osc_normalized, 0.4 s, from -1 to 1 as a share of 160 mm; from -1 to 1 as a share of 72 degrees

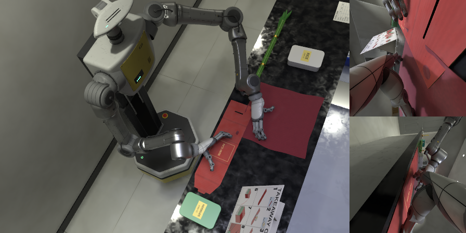R 604 -171 -2, 79 -2 -61, 8 99 7, 104, tips 6 -39 114, 24 142 112, 7 143 112, -12 143 108. L 749 64 -4, 71 2 -71, -8 99 -6, 104, tips 6 40 114, 26 -144 111, 7 -143 112, -11 -143 108. Base. Camera 846 -624 1451, -34 33 -88, 88 45 -17

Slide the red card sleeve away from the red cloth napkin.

[-0.090, 0.002, 0.002, -0.003, -0.001, 0.006, -1.00, 0.000, 0.000, 0.000, 0.000, 0.000, 0.000, 0.000, 0.000, 0.000, 0.000, 0.000, 0.000, 0.046, -0.004, -0.005, 0.000, 0.000, 0.000, -1.00, 0.000, 0.000, 0.000, -0.005, 0.008, 0.008, 0.000, 0.000, 0.000, 0.000, 0.000, 0.000, 0.000, 0.000, 0.000]
